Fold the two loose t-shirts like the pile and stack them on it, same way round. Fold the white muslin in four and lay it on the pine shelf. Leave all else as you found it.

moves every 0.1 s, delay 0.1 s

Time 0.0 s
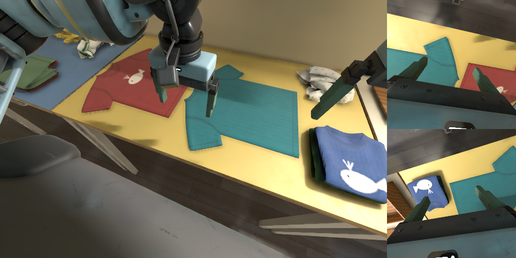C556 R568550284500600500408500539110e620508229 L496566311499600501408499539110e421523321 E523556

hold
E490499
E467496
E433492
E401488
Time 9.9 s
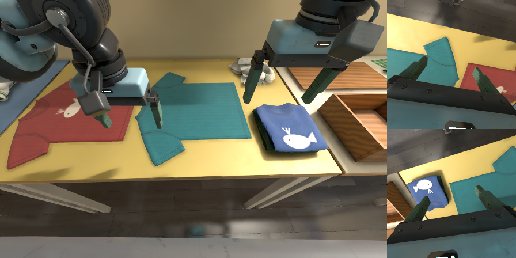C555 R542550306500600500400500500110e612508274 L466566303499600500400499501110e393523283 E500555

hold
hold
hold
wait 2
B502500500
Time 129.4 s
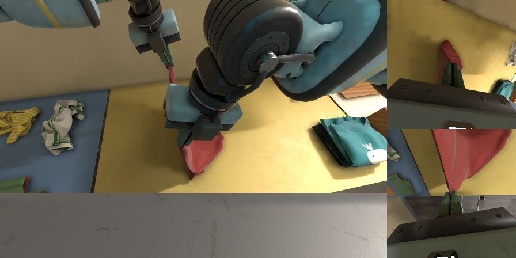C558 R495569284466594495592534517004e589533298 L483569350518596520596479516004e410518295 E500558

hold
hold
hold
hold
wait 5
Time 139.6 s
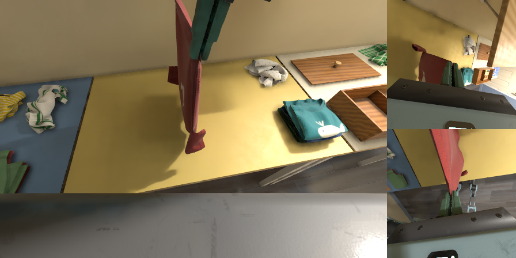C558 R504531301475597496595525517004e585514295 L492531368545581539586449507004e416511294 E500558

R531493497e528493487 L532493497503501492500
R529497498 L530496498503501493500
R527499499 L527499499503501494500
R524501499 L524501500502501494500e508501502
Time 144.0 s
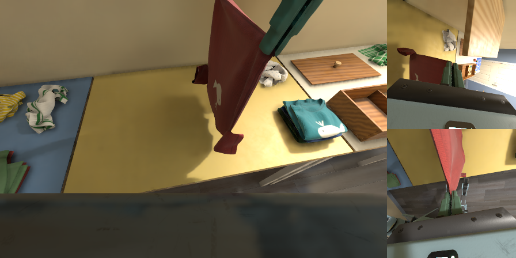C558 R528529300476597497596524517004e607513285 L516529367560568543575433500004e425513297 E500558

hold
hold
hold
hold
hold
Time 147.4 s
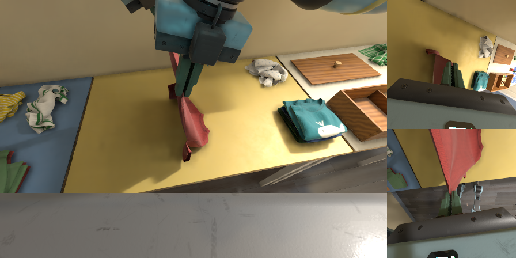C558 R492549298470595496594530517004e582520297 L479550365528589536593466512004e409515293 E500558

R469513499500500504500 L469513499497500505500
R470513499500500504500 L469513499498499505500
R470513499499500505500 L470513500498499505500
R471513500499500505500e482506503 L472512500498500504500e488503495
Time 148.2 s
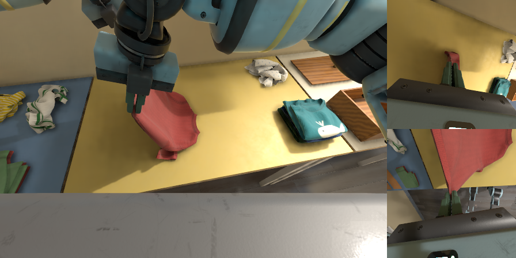C558 R467561298459591494590541517004e565526301 L454561364516594530597479515004e397518288 E500558

R481512500500500503500 L481512501
R483511501499500503500 L483510501499500501500
R484509500 L485510500499500501500
R487508500500500502500 L487508500499500501500
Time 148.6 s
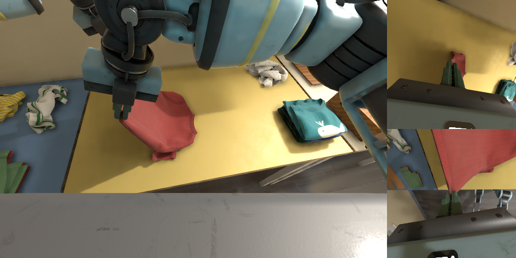C558 R459565298456589493588545517004e561529301 L447565364515595528597480515004e394520287 E500558

R489507499500500502500 L489507499499500501500
R494504500 L494504500
hold
hold
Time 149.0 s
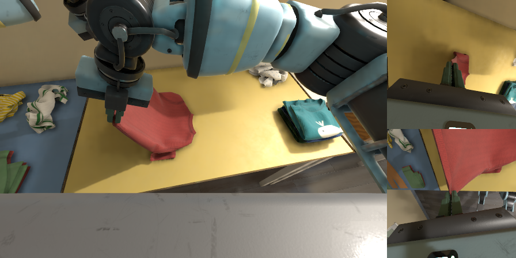C558 R455568298454588493587547516004e557531301 L443568364514595526597482515004e393522286 E500558

hold
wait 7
R501500500 L501500500 B500501500
R503500501 L502500500 B500502500
R503500501 L503500500 B499504500
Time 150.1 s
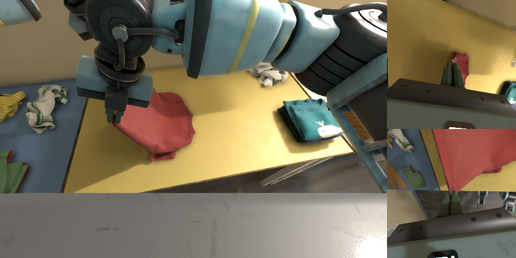C558 R455568298454588493587547516004e558531301 L443568364514595526597482515004e392521286 E500558

R504500501 L504500501 B499505500
R505500500 L505500501 B499505500
R507500501 L507500501 B499506500
R508500502 L509500501 B499507500
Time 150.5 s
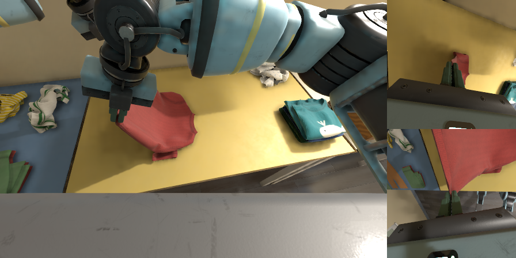C558 R457568298454588493587547516004e560532301 L445568365514595526597482515004e394521287 E500558

R508500501 L508500502 B499508500
R509500501 L508500502 B498509500
R510500502 L510500502 B498510500
R511500502 L511500501 B498511500
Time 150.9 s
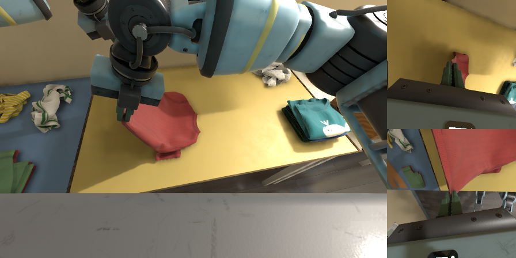C558 R461568299454588493587547516004e563532301 L448568365514595526597482515004e396521288 E500558

R512500502 L512500502 B498512500
R512500502 L513500502 B498513500
R513500502 L513500502 B498513500
R514500502 L514500502 B498514500
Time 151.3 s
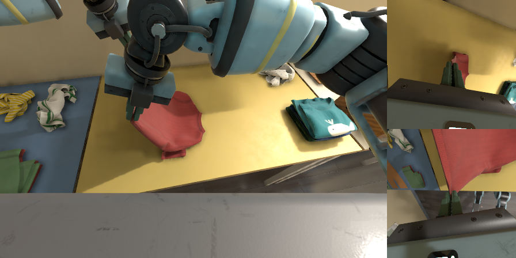C558 R466568300453588493587547516004e569533301 L454568366514595527597482515004e400521291 E500558

R515500503 L515500503 B497514500
R514500503 L515500503 B497515500
R515500502 L515500502 B497515500
R516500502 L516499502 B497516500
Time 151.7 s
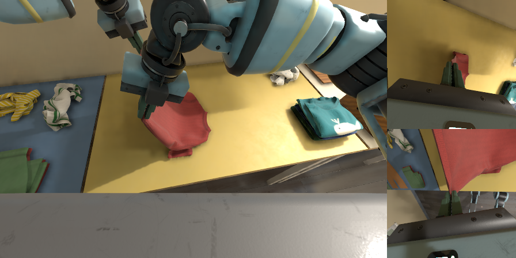C558 R472568301453588493587547516004e574533301 L460568367514595526597482515004e405521293 E500558

R517500503 L516500503 B497516500
R517500503 L517500503 B497517500
R517500503 L517500503 B497517500
R516500503 L517500503 B497517500
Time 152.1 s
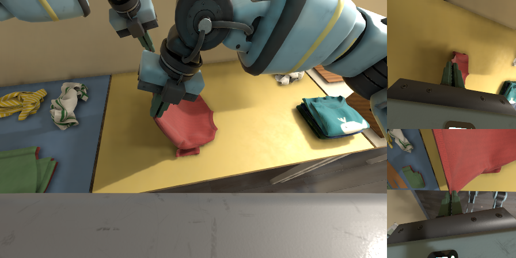C558 R480568302453588493587547516004e582534299 L468568369514595527597482515004e411521296 E500558

R517500503 L517500503 B497517500
R517500502 L517500503 B497517500
R517500502 L517500503 B498517500
R517500503 L517500503 B498516500
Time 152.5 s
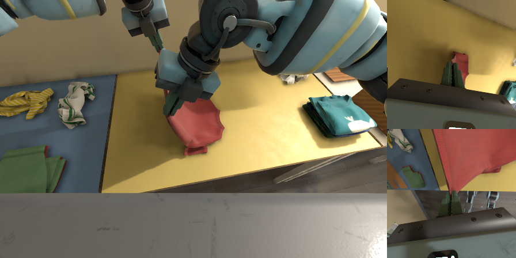C558 R486568303453588493587547516004e588535298 L474568370514595527597482515004e417521297 E500558

R517500503 L517500503 B497516500
R517500503 L517500502 B497516500
R516500503 L516500502 B497516500
R515500503 L515500503 B497516500
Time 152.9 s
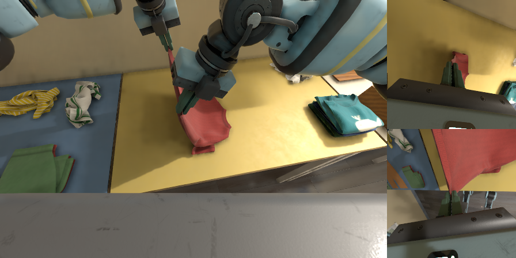C558 R494568304453588493587547516004e594536296 L482568371514595527597482515004e423521299 E500558

R515500502 L515500503 B497516500
R515500502 L515500502 B497515500
R514500502 L514500502 B498514500
R514500502 L514500502 B498513500
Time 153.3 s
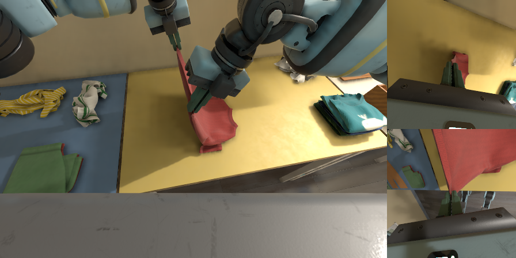C558 R501568306453588493587547516004e601537293 L489568372514595527597482515004e431522300 E500558

R513500503 L513500503 B498513500
R512500502 L512500502 B498512500
R511500501 L511499502 B498511500
R510500502 L511500502 B498510500
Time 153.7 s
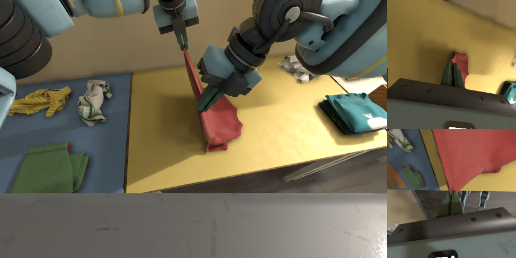C558 R507568307453588493587547516004e605538290 L494568373514595527597482515004e437522300 E500558

R510500502 L510500501 B498510500
R509500502 L508500501 B498509500
R507500501 L507500502 B499508500
R507500501e506496496 L508500501 B499507500
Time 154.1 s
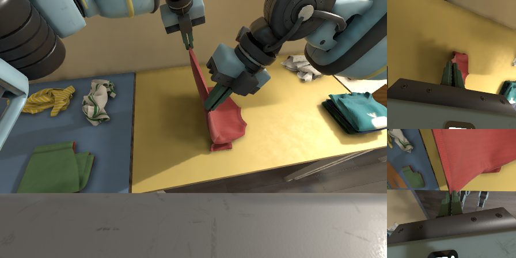C558 R511568307453588493587547516004e608538289 L498568374514595527597482515004e442523300 E500558

R507500502e504496497 L507500501 B499506500
R505500501 L505500501 B499504500
R503500500 L503500501 B499503500
R503500500 B500503500
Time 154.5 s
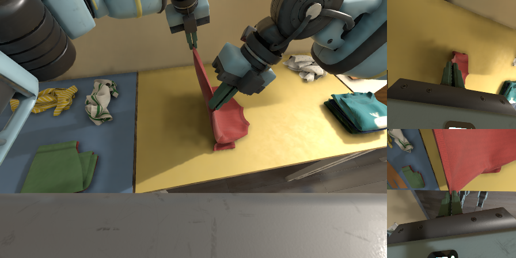C558 R513568308453588493587547516004e611537288 L501568374514595527597482515004e445523300 E500558

L502500500
hold
hold
hold
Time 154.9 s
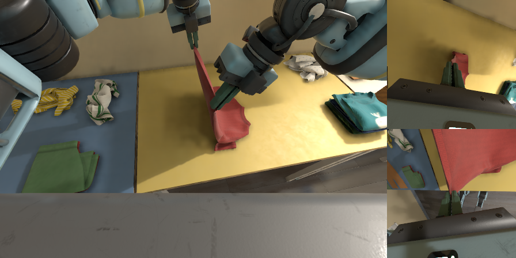C558 R514568308453588493587547516004e611537287 L502568374514595527597482515004e446523300 E500558

hold
hold
hold
hold
R497503499500500499500 L497503499
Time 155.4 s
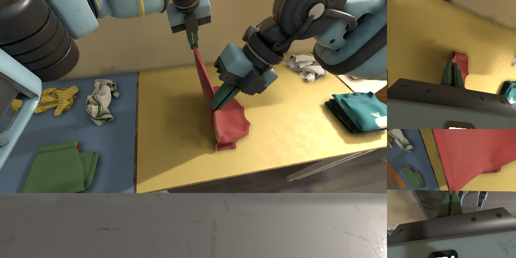C558 R514568308453588493587547516004e611538287 L501568374514595527597482515004e446523300 E500558

R493507499500500498500 L493507499500500499500
R489510499501500496500 L489510499
R487512499501500496500 L487511499499500498500
R487513499501500496500 L486513499499500498500
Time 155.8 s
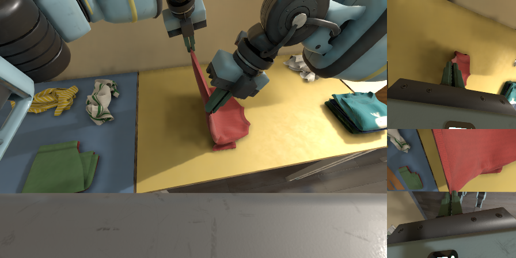C558 R509572307458590494589543517004e606538290 L497572374515595526597480515004e440524301 E500558

R486514499501500495500 L486514499499501498500
R484515498501500494500 L484516498499501498500
R482517497501500494500 L482517498499500497500
R481519498501500494500 L481519498
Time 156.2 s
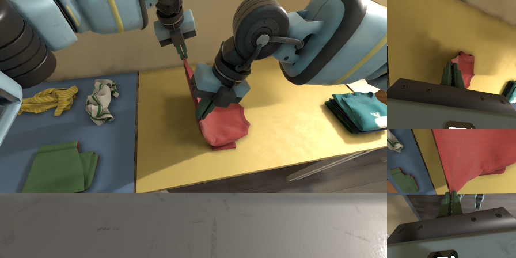C558 R504578307464593495592536517004e600538294 L492578373518595525596478515004e433527301 E500558

R481520498501500494500 L481520498499500498500
R481522497501500494500 L481521498499501498500
R480523497501500494500 L480522498499501498500
R480524497501500493500 L480524497498500498500
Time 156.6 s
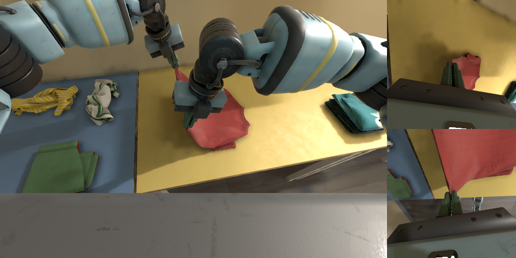C558 R495587306473596496595527518004e589539298 L483586372521595524596475514004e423532301 E500558

R481524498501500493500 L480525497498500499500
R481524498501500494500 L481525497498500499500
R482525497501500495500 L481525498498500499500
R483526497501500495500e473505502 L482526498497501500500
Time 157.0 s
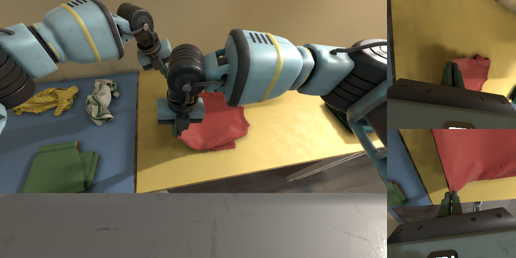C558 R486599304484599497597517518004e572543301 L474599371523595520595473515004e415539299 E500558

R483525498501500494500 L483526498497501500500
R484524498501500494500 L484525498498500500500
R486524498501500494500 L485525498498500500500
R488523498501500494500 L487523498498500500500
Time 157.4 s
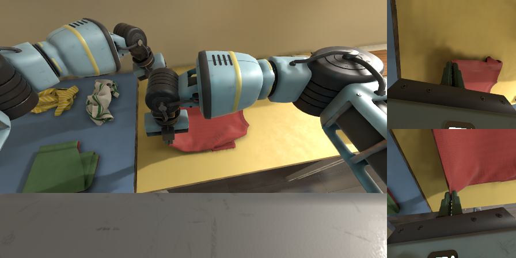C558 R480609304491600498598509518004e563545302 L468609370524596517595474516004e413544298 E500558

R489523498501500494500 L489523499498500500500
R491522499501500494500 L490522499498500500500
R492520499501500495500 L492520499498500500500
R493517499501500495500 L494518499498500500500
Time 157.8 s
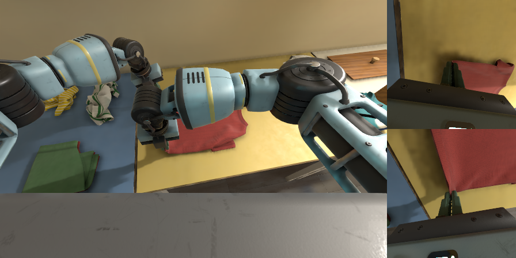C558 R475620303501600500598499518004e550550300 L462620370524596513595474516004e412550297 E500558

R495516499501500495500 L495516499498500499500
R496514499501500496500 L496514499
R497511499501500496500 L496512499499501500500
R498506500 L498507500
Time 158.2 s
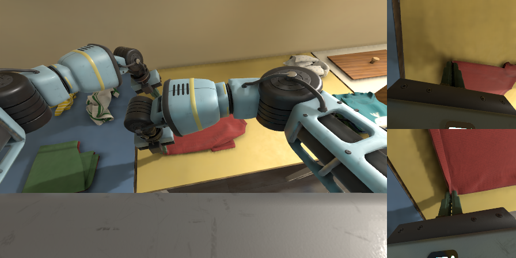C558 R473626303508600501598492518004e544553298 L461626369525596511595474516004e413554297 E500558

R499502500
hold
hold
hold
R500499500500500500510 L500499500500500500511
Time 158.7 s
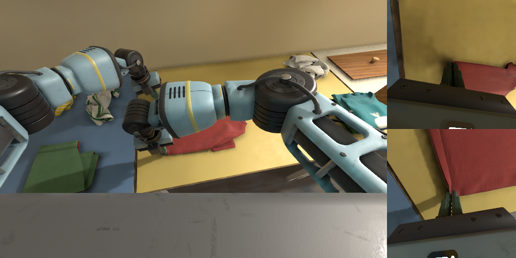C558 R473626303509600501598491518004e543553298 L460626369525596511595474516004e413555297 E500558

R500499500500500500518 L500499500500500500519
R499499500500500502500 L499499500499499502500
R498500500500500503504 L498500499499499505504
R496502499499500505500 L496502499499500507500
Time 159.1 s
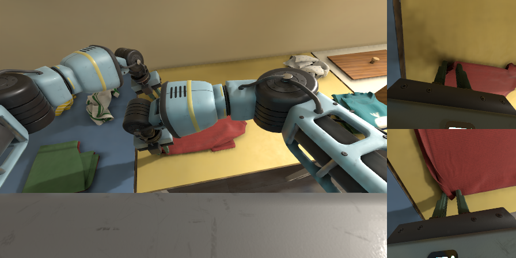C558 R472626303507600501598493518026e544553298 L460626369523597510596476517026e414554297 E500558

R493504498499500506500 L494504499499500508500
R491503498499500507500 L492503499499500509500
R490501499499500507500 L489501498499500510500
R488500498499500507500 L488499498498500510500
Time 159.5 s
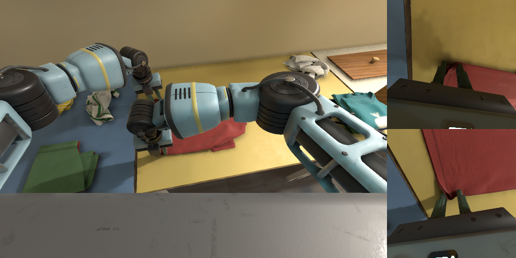C558 R469627302498600500598502518026e546555298 L457627369510599509598488517026e416553298 E500558

R487500497499500506500 L488500497498500508500
R487498497499500504500 L488498497499499506500
R488494498 L487494498
R489484498500500501500 L489484499500500501500
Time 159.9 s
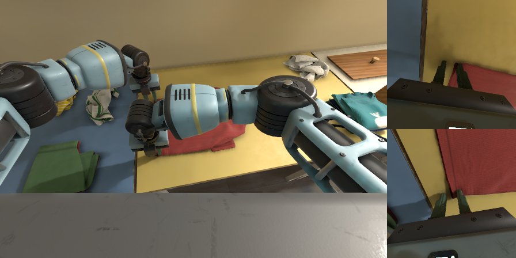C558 R464626301490600498598510518026e545557298 L452626368499600507598499518026e417551299 E500558

R491475499 L491475498
R494467499 L494467499
R497467499 L497466499
R498478500 L499478500
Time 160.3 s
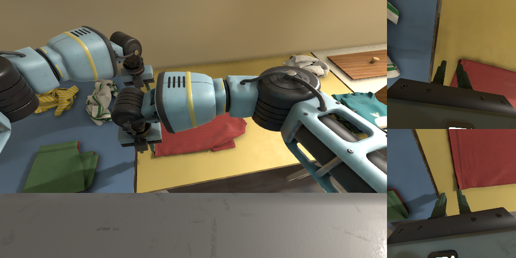C558 R460613300490599499598510518026e543550298 L448613367499600507598500518026e411543298 E500558

Le500492500
hold
L500500500
R502500500 L500500499500501500500
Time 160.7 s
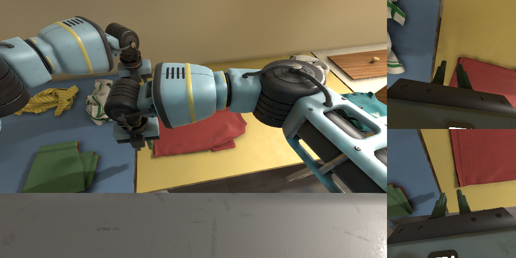C558 R460611300490599498598510518026e543549298 L448611367499600507598500518026e411541298 E500558

R506499501500498500500 L501500497500503500500
R512499502500495500500 L501500494499505500500
R516500502501493499500 L501499492499507500500
R519500502501491499500 L502499490499509500503
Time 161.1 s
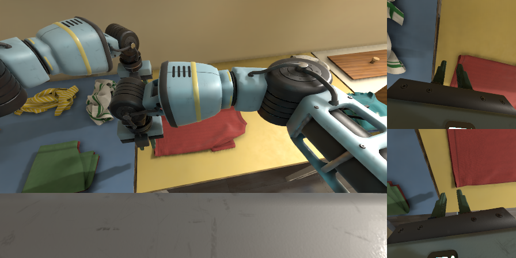C558 R465611301490600498597510524026e547549299 L448611365500600506599500511026e409541297 E500558

R521499502501490499500 L502500489499510500500
R523499502500490498500 L503500488498511500500
R525499502500489498500 L503500486498512500500
R527499503501488498500 L504500484498513500500
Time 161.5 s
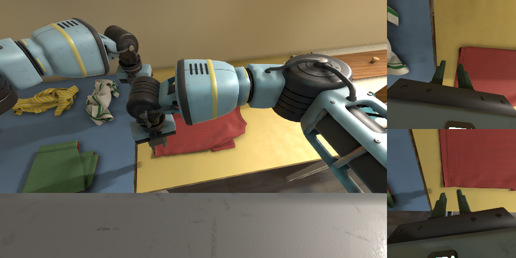C558 R473611302493600498593508537026e553548301 L449611360500600504600500497029e407540296 E500558

R529499503501487499500 L504500483498514501500
R530499503501486499500 L505500481498514501500
R532499503501485498500e527492501 L506501479499515500500
R533499504501484498503 L506501478499516500503
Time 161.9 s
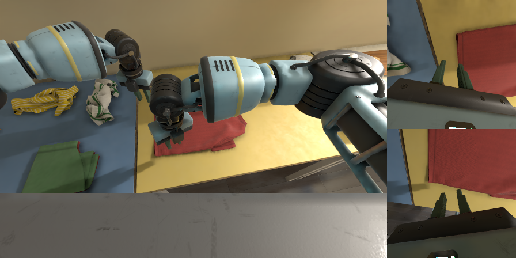C558 R488610303495600499582505558026e567545301 L452611351500600502596500473029e402539294 E500558

R533499504500484498500 L507501477499517500500
R533499503500484498500 L508501476499517500500
R533500503501484498500 L509502475499517500500
R532501504501483498500 L509502474499517500500
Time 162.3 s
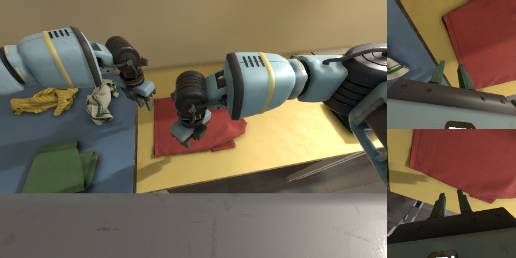C558 R500610304498600499567502574029e577543301 L455611342500600501588500452032e399539292 E500558

R531501504500483499500 L510502474500518500500
R530501503500483499500 L510503473500518500500e495496497
R528502503500484499500 L510503473499517500500
R526502503500484499500 L510503474499517500500
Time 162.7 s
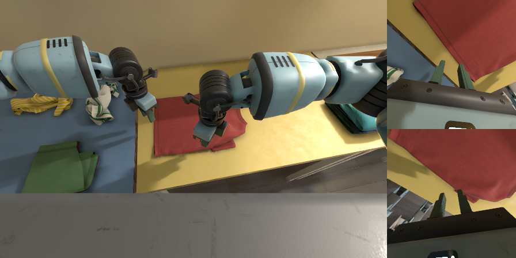C558 R514610306500600500547501589029e589542298 L459612330500600500572500431032e396538291 E500558

R524503503500484500500 L510504475500517500500
R523503503500484500500 L510504475500516500500
R522503503500485500500e518496492 L509505476500515500500
R520503503500486500500 L508506478500515500500
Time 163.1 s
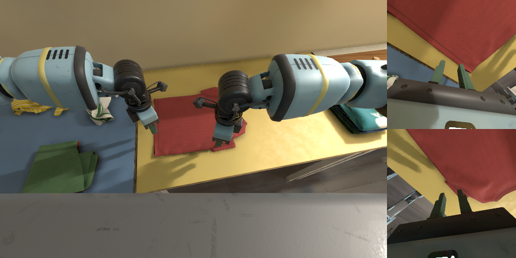C558 R524611307500600500524500597029e598542294 L463614319500600500553500415032e395538290 E500558

R518504503500486500500 L508506479500514500500
R517505502500487500500 L508507480500514500500
R515505502500488500500 L507509482499513500500
R513506502500489500500 L506510485499511500503
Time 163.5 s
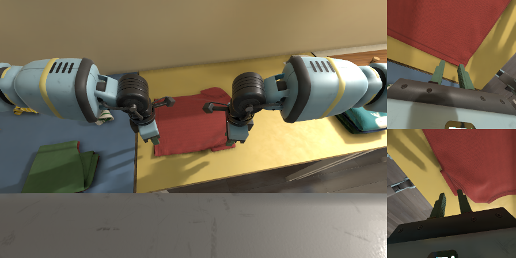C558 R532613309500600500504500600029e605541291 L466617311500600500533500406032e396540290 E500558

R510508501500490500500 L506510487500510500500
R508510501500492499500 L505510488500509500500
R505514500500493499500 L504509489500508500500
R502515500500494500500 L503508491500506500500e504501502
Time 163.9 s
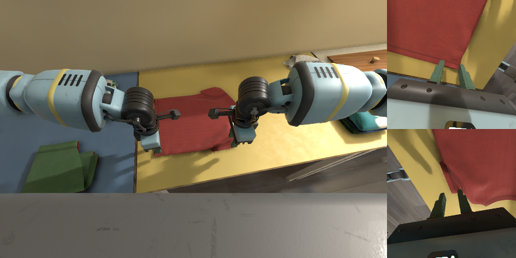C558 R536617309500600500490500599029e608543289 L469621305500600500519500402035e397542291 E500558

R500510500 L502505495500504500500
R500503500500499500500
hold
hold
R501505500502500500497 L499503500501499500500
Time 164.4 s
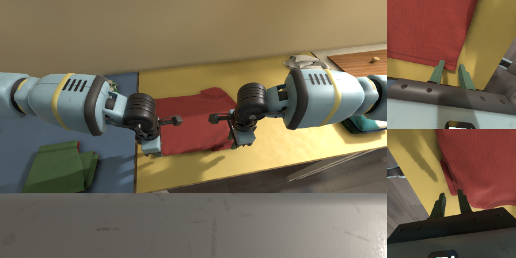C558 R536621309500600500485500599029e608545289 L469623303500600500514500401035e398543292 E500558

R502511500503500501500 L498506499502499500500
R502514499503500501500 L497507498502500500500
R502512499503500501500 L497507498502500500500
R501507499502500500500
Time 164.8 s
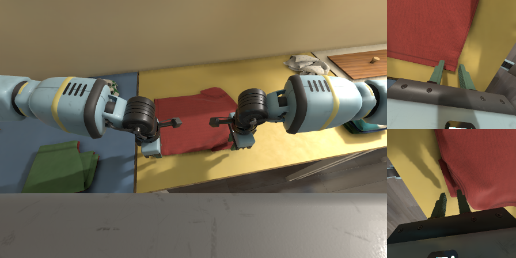C558 R537625309499600504485496599026e609548288 L468626303500600503515503401035e397544291 E500558

hold
R500500500
L500500500
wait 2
R500504500 L500505500
